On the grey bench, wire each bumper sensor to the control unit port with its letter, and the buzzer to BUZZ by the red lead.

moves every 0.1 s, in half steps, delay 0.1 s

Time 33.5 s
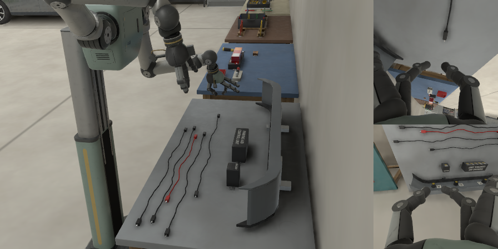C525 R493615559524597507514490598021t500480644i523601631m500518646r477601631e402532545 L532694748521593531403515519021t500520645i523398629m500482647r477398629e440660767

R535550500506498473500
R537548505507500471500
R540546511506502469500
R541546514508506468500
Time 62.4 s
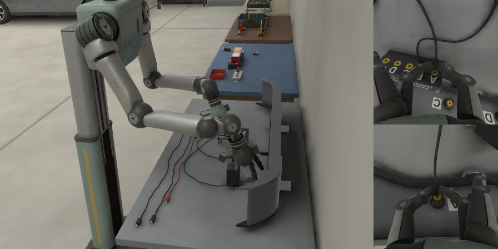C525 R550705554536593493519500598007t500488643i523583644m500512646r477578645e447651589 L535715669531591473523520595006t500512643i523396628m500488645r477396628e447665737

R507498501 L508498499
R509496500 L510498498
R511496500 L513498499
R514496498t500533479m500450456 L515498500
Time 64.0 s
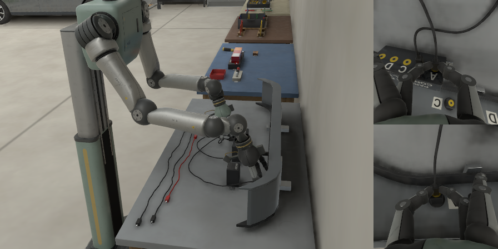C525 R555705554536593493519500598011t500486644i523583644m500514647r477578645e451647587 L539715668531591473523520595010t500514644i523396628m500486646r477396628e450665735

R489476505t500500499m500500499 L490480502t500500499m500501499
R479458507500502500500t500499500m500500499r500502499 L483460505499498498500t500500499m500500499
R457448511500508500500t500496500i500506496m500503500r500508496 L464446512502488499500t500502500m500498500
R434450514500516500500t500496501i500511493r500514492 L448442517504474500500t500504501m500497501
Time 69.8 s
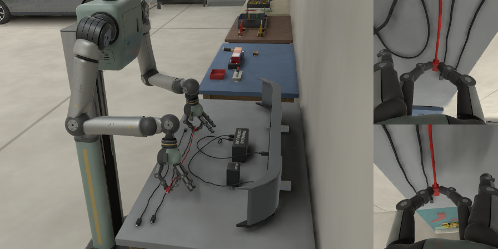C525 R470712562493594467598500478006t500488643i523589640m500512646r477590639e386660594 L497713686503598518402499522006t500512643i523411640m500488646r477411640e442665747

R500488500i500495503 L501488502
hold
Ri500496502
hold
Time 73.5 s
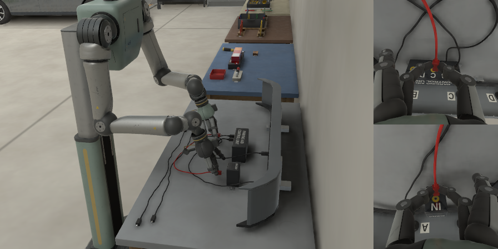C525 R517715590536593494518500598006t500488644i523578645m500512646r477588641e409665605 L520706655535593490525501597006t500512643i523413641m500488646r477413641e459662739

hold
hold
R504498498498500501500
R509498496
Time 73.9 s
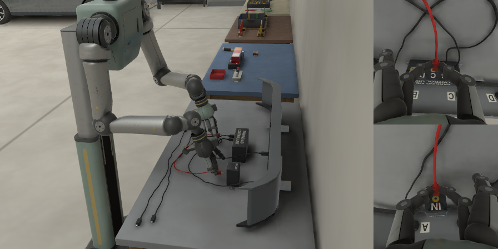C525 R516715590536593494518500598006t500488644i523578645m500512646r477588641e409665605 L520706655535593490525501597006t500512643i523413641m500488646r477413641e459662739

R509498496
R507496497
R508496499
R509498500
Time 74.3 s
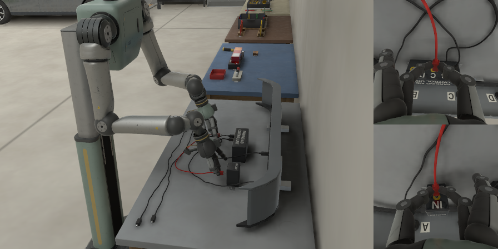C525 R519715588536593493518500598006t500488644i523578645m500512646r477588641e411665604 L520706655535593490525501597006t500512643i523413641m500488646r477413641e459662739

R511498500
R514498498
R518496496
R520496496e519498498
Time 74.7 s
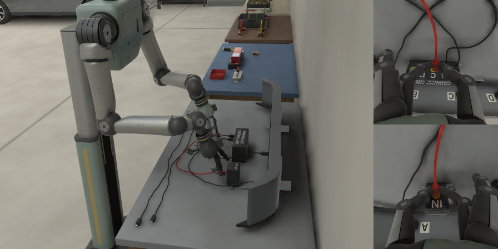C525 R521715588535593493518501598006t500488643i523578645m500512646r477588641e414665603 L520706655535593490525501597006t500512643i523413641m500488646r477413641e459662739

R523498497e518498496
R524498496t500534476m500449456e516498493
R524496494e514498492
Re508498494
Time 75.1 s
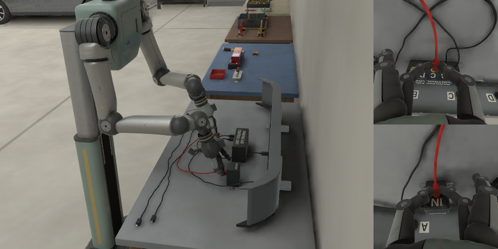C525 R522715588535593493518501598006t500489643i523578645m500512646r477588641e416664603 L519706655535593490525501597006t500512643i523413641m500488646r477413641e459662738

hold
hold
R504498500t500519491m500469483r500501500
R495498502t500500501m500499500
R494498501t500500499m500500501 L500500500
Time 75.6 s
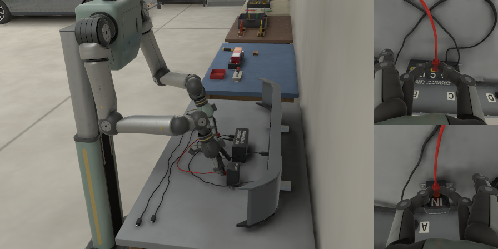C525 R522715588535593493518500598007t500488643i523578645m500512646r477588641e416665603 L520706655535593490525501597006t500512643i523413641m500488646r477413641e459662738

R495494502t500500499m500499500r500500501
R491478504t500500499m500499499r500498501 L495500498
R482460504500502500500t500500499m500499499r500499500 L494500492
R464448492500510500500t500497500m500503499 L496502486m500551453
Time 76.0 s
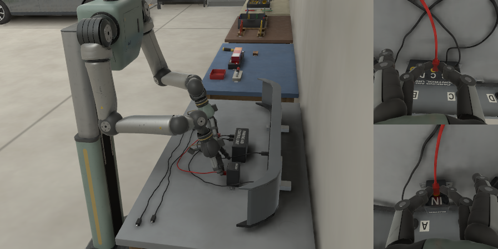C525 R522713588536593493518500598011t500486643i523578645m500515647r477588641e415665605 L520707654535593490525501597006t500512643i523413641m500488646r477413641e459662738

R447446480500520500500t500496501i500512494r500509494 L497504484
R434456464500532500500t500495501i500514492m500504500r500516489 L496504482
R425472450501542502500t500496501i500514492 L497504479
R421478441501546502500t500497501i500513491r500508494 L495506474
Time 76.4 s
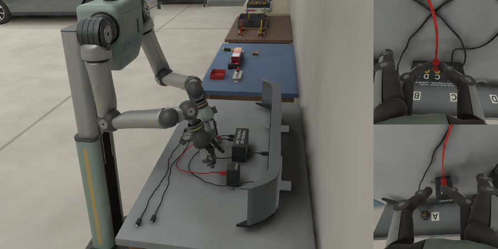C525 R511703584535593488532500595016t500483644i523587641m500517646r477589640e411666616 L520708651535593490525500597006t500512643i523413641m500488646r477413641e462662737

R423482440500546500500t500498501i500511492r500504496 L494508472
R423486440500548500500i500506495r500505496 L495508469
R427490440503548501500i500504496r500506495 L495508469
R433498442502550499500 L498508470
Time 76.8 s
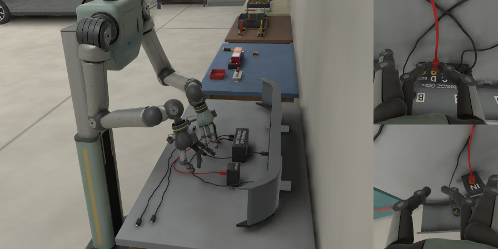C525 R494699570528593478564500577020t500481645i523600632m500518647r477598633e400666617 L519710644536593491525500597006t500512643i523413641m500488646r477413641e465660733

R437504443500550500500t500499500i500502498 L500510470
R441508441500550500500 L504510470
R443510442502550499500 L506512473
R444510444500548500500 L511508480500500500500
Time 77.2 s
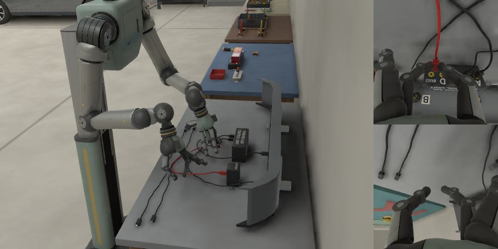C525 R479700557517594470588499548021t500480645i523602629m500518647r477603629e392665613 L519712637536593491525500597006t500512643i523413641m500488646r477413641e469659727

R444510444500550500500 L516508486
R444512444500550500500 L519506494
R446514443500548500500 L516504497
R453524444500546500500 L514504498
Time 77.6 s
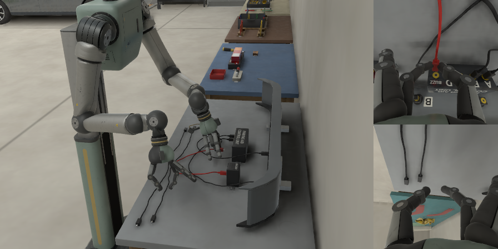C525 R467703544505594466599499512021t500480645i523603629m500518647r477603629e387663607 L522714634536593491525500597006t500512643i523413641m500488646r477413641e472657723

R465532450502540499500 L513502499
R480532461500530500500 L512502501
R491528475500518500500 L509502500
R495514489499508498500
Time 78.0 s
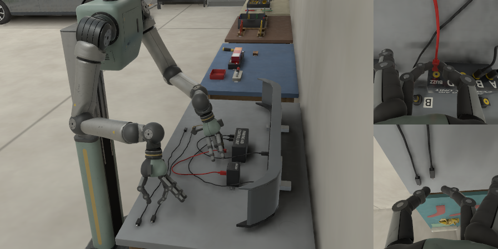C525 R459710533494594467598499481021t500480645i523603629m500518647r477603629e387662601 L525715633536593491525500597006t500512643i523413641m500488646r477413641e473656722

R497502499
hold
Lt500468480m500551452
hold
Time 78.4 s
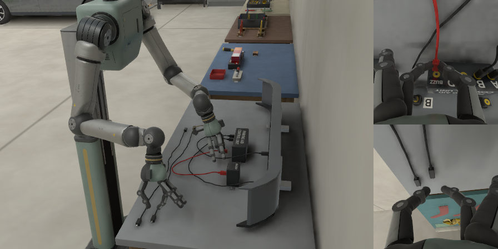C525 R458712531494594467597499478021t500480645i523603629m500518647r477603629e387662600 L526716633536593491525500597006t500512643i523413641m500488646r477413641e474656722

hold
R501498502
R502498504
hold
hold
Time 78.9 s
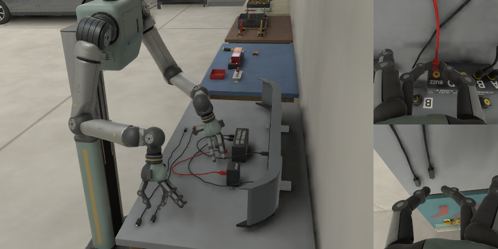C525 R459712531494594467598499478021t500480645i523603629m500518647r477603629e387662600 L526716633536593491525500597006t500512643i523413641m500488646r477413641e474656722

hold
L504496505
L509494505
L511494504
L508496503500498500500
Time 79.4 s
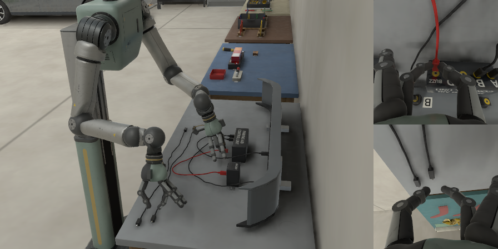C525 R459712532494594467598499478021t500480645i523603629m500518647r477603629e387662600 L527715633536593491525500597006t500512643i523413641m500488646r477413641e474655722

L509498500
L509498500
L513496499
L515496500
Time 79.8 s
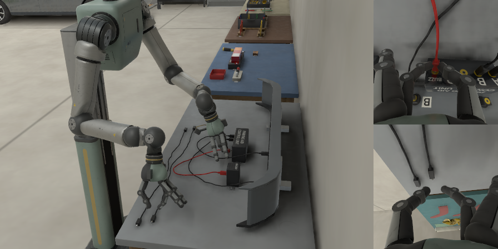C525 R459712532494594467598499478021t500480645i523603629m500518647r477603629e387662600 L529715633536593491524500597006t500512643i523413641m500488646r477413641e475655720

L517498499
L520498500
L522498499
L519498498
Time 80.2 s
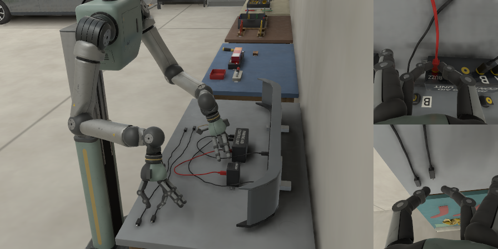C525 R458712532494594467598498478021t500480645i523603629m500518647r477603629e387662599 L532715632535593491524500597006t500512643i523413641m500488646r477413641e476654719

L520498500t500466477m500550457
hold
hold
L507498501t500473484m500542470
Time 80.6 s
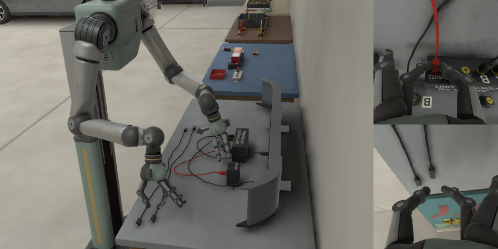C525 R458712532494594467598498478021t500480645i523603629m500518647r477603629e387662599 L532715632535593492525499597006t500512643i523413641m500488646r477413641e476654718

L495498504t500490496m500517493
L494498505t500501500m500501500
L495494504m500501500
L491478504t500501500m500500499
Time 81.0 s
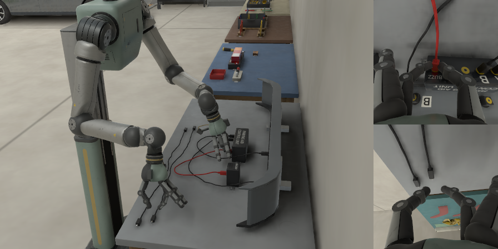C525 R459712531494594467598499478021t500480645i523603629m500518647r477603629e388662599 L532715632535593491524500597009t500513644i523413641m500487647r477413641e475654720

L483460510m500501499
L470446526500490500500t500503500m500499499
L460446544498480501500t500505500i500493495m500495500r500493495
L454458564499468503500t500504501i500489492r500489492
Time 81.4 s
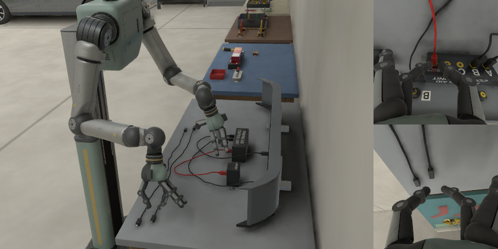C525 R459712532494594467598499478021t500480645i523603629m500518647r477603629e387662600 L527706636536593493519500598012t500515644i523413641m500486646r477413641e469658723

L451472581501458502500t500503501i500489491r500489491
L451480587501454502500t500502501i500492494r500492494
L454484588499454503500i500494495r500494495
L454488588499452507500
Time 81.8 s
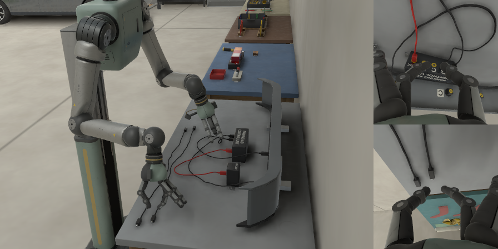C525 R459712532494594467598499478021t500480645i523603629m500518647r477603629e387662600 L518700651535594502493501600019t500519644i523402633m500482646r477402633e462661731

L457494589497450512500t500501500i500498498r500498498
L462500587495448513500
L467506583494450511500
L469510582489450509500r500497497
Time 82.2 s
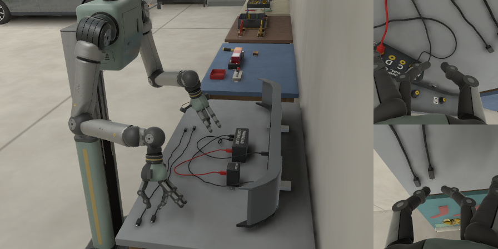C525 R459712532494594467598499478021t500480645i523603629m500518647r477603629e387662600 L509699670525596511457501590020t500519645i523398630m500482646r477399631e451664740

L469512582485450505500e426504540
L470512581489450509500e431502526
L471514583495450513500e443500514
L471514578501452508500e460494529
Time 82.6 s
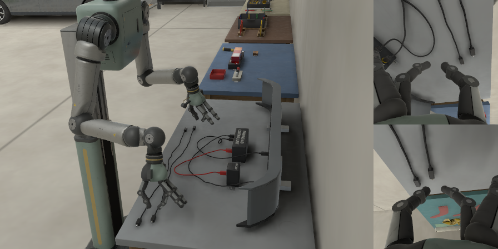C525 R459712532494594467598499478021t500480645i523603629m500518647r477603629e387662599 L503702688514599509425504567020t500520645i523398629m500482646r477400631e436665748

L473518578505452502500e474488549
L482526572507454497500e485486555
L488534562509460496500
L496534545509470496500
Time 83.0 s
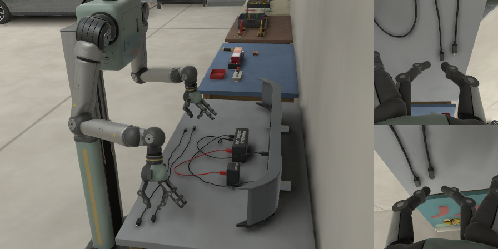C525 R459712532494594467598499478021t500480645i523603629m500518647r477603629e387662599 L497706705506599516407500536020t500520645i523398629m500482646r477399631e428663756

L500530530510480498500
L502518514
hold
hold
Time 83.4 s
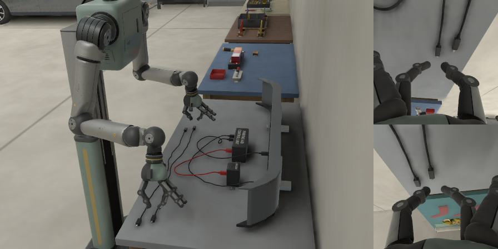C525 R459712532494594467598499478021t500480645i523603629m500518647r477603629e387662599 L497713712505597523402500520020t500520645i523398629m500482646r477399631e430662762

hold
R494516507499500503500 L495518498506500499500
R490536511 L491540495514500498500
R490548511501498502500 L494550496516500497500
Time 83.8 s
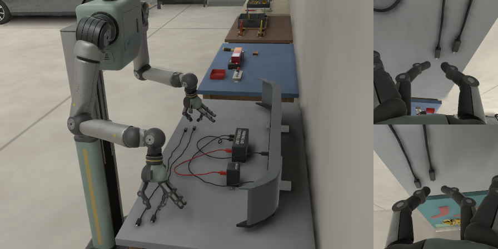C525 R458715532493594466598500478021t500480645i523603629m500518647r477603629e387662599 L497715712505596526402500520020t500520645i523398629m500482646r477399631e431662762

R493546510 L495548498510500498500
R496536506500498500500 L496538500504500498500
R497522503 L496524500
R496510502 L498510501500502500500
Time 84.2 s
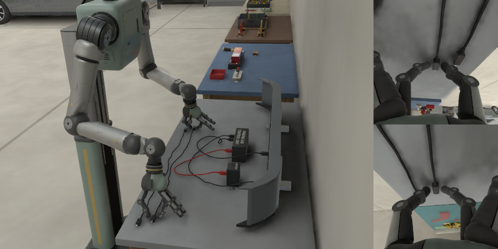C525 R457724534492594466598501479021t500480645i523603629m500518647r477603629e384660597 L496724711507594533402500520020t500520644i523398629m500482646r477399631e438661765

hold
Lt500501501
Rt500499501 Lt500502501
Rt500500501m500498500 Lt500501501m500501500r500498498
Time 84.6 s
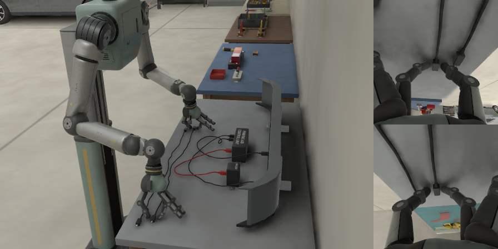C525 R457724534492594466598500479021t500480644i523603629m500518647r477603629e383660596 L496725711507594534402499521020t500519644i523398629m500482646r477399631e439661764

R501496502t500504501m500495500 L498500501t500497501m500504500
R501494502 L498496501
Rt500505500m500495500 Lt500496500m500504500
Rt500506500m500495500 L499496503t500495500m500504500
Rt500503500m500498500 Lt500495500m500504500
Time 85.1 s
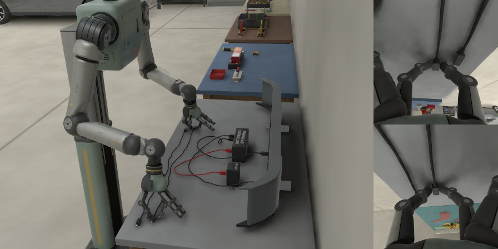C525 R457724534492594467598500479013t500484645i523603629m500514647r477603629e384660596 L496724711507594533402500521014t500517645i523398629m500485646r477400632e439661764

Rt500514493i500497503m500478489r500498502 Lt500499500m500501500
Rt500527484i500494505m500459472r500495504 Lt500486493i500503503m500523488r500499499
R498498501t500536474i500494505m500450455r500493506 Lt500473484i500506505m500541471r500502501
R498494501t500535476i500494505m500450457r500494505 L498496501t500465475i500506505m500550457r500505504
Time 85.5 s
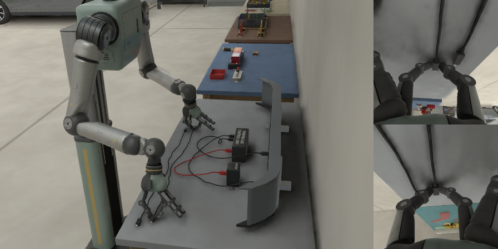C525 R457724534493594466598500479008t500487644i523600631m500512646r477601631e384660597 L496724711507594533402500521009t500514645i523398630m500487646r477400632e438661765

R498488501i500494505m500450456r500494505 L498490501t500466476i500506505m500549458r500506504
R498476501i500493505m500449456r500494505 L499476503496500500500t500466477i500506505r500504503
R498462501i500493505r500494504 L499462503494500501500t500467478i500507505r500502502
R499452503 L497454503490500502500m500550458
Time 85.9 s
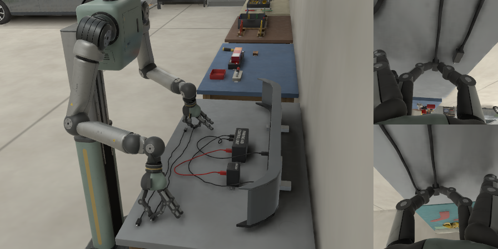C525 R457721534493594467598500479007t500488643i523593637m500512646r477593637e384661597 L496722711507594532402500521006t500512643i523405636m500488645r477410640e437661765

R497452503i500496503r500497502 L497454503488500503500
R498462501r500496503 L497464503490500502500i500505503r500501500
R498476501i500499500 L499476503i500505503r500502501
R498488501t500533478i500501499r500499501 L498488501i500505503r500504502
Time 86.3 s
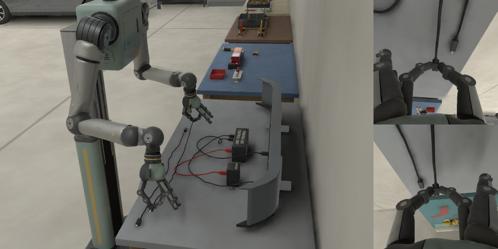C525 R457712534493594467598500479006t500488643i523588641m500512646r477588640e385662600 L496712711505597524402500521006t500512643i523411640m500488645r477411640e431661763

Rr500502499 L499496503500500500500i500504502r500505503
L499500503
Li500502501r500504502
Li500503501
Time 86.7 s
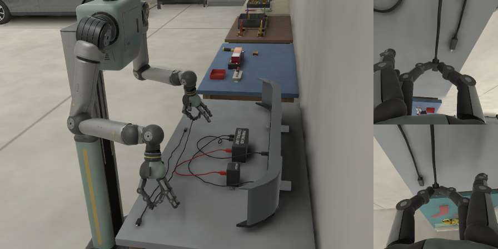C525 R457711534493594467598500479007t500488643i523584643m500512646r477588641e386662601 L496711711505597524402500521006t500512643i523417643m500488645r477416643e430661762

hold
Lt500468479i500503501r500502501
Li500503501r500503501
hold
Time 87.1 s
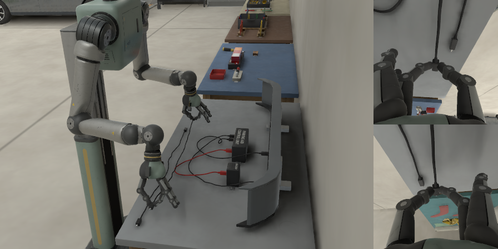C525 R457711534493594467598500479007t500488643i523584643m500512646r477589640e386662600 L496711711505597524402500521006t500512643i523421644m500488645r477419644e431661762

hold
R509494525499492498500 L507494497500508500500
R519488548499482498500 L516488491500516500500
R527482571499472498500 L523482488497522499500
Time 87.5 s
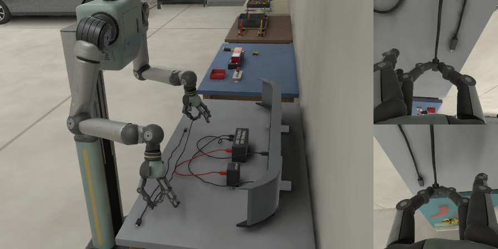C525 R458710535494594466598500481007t500488643i523584643m500512646r477589640e385662601 L497711711506597524403500523006t500512643i523422645m500488645r477421645e431662762

R534478586498466496500 L529478487494528501500
R535476594500462496500 L536476482496534502500
R536476596501460497500 L539474478504538498500
R540476598501460497500 L540474478510540493500
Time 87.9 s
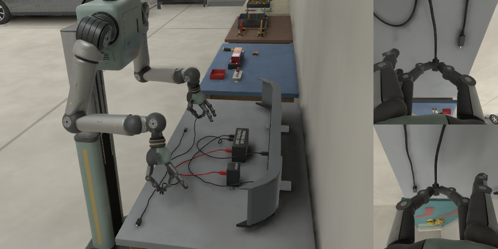C525 R465706552504594465600498506007t500488643i523584643m500512646r477589640e380661604 L503707707509598519410500543006t500512643i523422645m500488645r477421645e433663757

R539478597502460495500 L540474478514540492500
R538482599502460495500 L539472478510540493500
R538488599503464497500 L539472480505538496500
R540496598505466496500m500449454 L541474479502538495500
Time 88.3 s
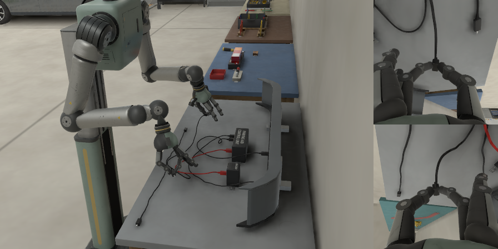C525 R476701576519594470592494539006t500488643i523584643m500512646r477589640e378660604 L514700702522595522430500571006t500512643i523422645m500488645r477421645e444663755

R541502598504468494500 L545478478502538495500
R540504598504468494500 L551482477503538497500
R540506598505468496500 L559486476501540497500
R540508598505468496500 L567490474499538498500
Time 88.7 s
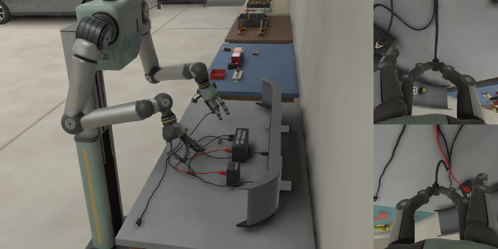C525 R485701595528593477581490558006t500488643i523584643m500512646r477589640e381660598 L523696697529594517450500587006t500512643i523422645m500488645r477421645e448663752

R539508597505468496500 L571496477502536499500
R540508598505468496500 L573500476502536499500
R541506596507470497500 L571500477499534498500
R541506596507468497500 L571500477499534498500m500550457r500501500
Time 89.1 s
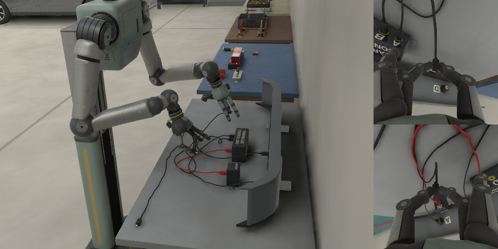C525 R494703617535593487565486575006t500488643i523584643m500512646r477589640e392661594 L539696691533594508477500597006t500512643i523422645m500488645r477421645e454663742

R540506598505468498500 L569500478500534500500
R543510597505468496500 L572504479502534499500
R550514592505466496500 L573510478501534497500
R559522579503466497500 L569520482498532496500
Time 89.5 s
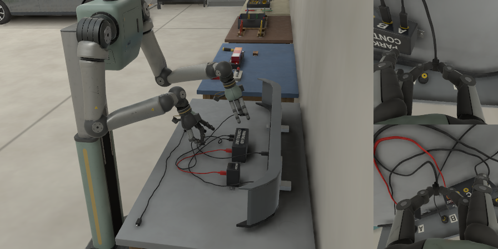C525 R504705638539592499544482588006t500488643i523584643m500512646r477589640e404664598 L555697685534594499503500600006t500512643i523422645m500488645r477423645e463661733

R569530566502466495500 L562530486498530495500
R574534544501472493500 L555528491498518496500
R574534524499480494500 L547520492499508498500
R561526504501490497500 L536512493
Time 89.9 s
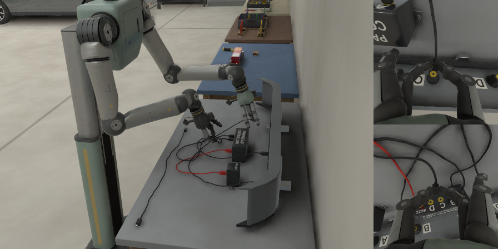C525 R520711652541591510521480596006t500488643i523584643m500512646r477589640e420664601 L570703681535593491523501597006t500512643i523422645m500488645r477423645e474656731

R545516493502496499500 L525508493
R521506493 L512502497
R505498496
L496496502
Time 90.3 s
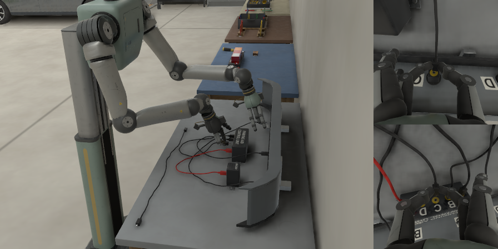C525 R530716652541590512516480597006t500488643i523584643m500512646r477589640e429662602 L576705679535593491524501597006t500512643i523422645m500488645r477423645e480653731

hold
hold
hold
R499500498 L499498498
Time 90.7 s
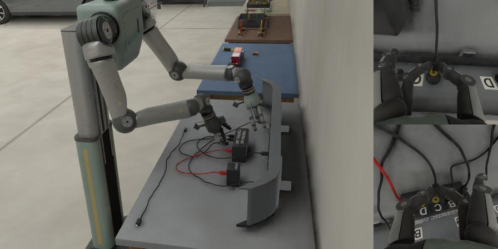C525 R530716652541590512516479597006t500488643i523584643m500512646r477589640e429662602 L576705680535593490524501597006t500512643i523422645m500488645r477423645e479653731

hold
Rt500533479
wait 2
Ri500509494m500449453r500511492
Rr500511491
